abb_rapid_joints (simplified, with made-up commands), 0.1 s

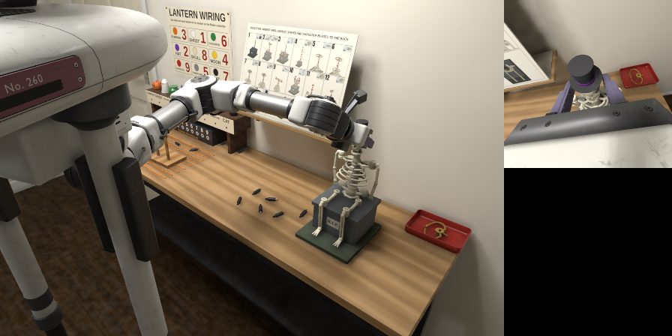R joints 2 96 85 111 140 92 -89, 658 -464 1081, 78 -32 -54, -38 -92 1, 52. Torso joints 661. Base. Camera -223 -500 1482, 81 31 -50, 35 -94 -2
MoveAbsJ [2.2,96.4,85.3,110.9,139.6,91.9,-89.2], v10, fine, tool0;
g_MoveTo 52.0;
Set_torso [661.2];
Set_base [0.0,0.0,0.0];

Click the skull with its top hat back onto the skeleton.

MoveAbsJ [2.1,96.5,85.1,111.3,139.4,92.3,-89.3], v20, fine, tool0;
Set_base [-0.1,-0.1,0.0];
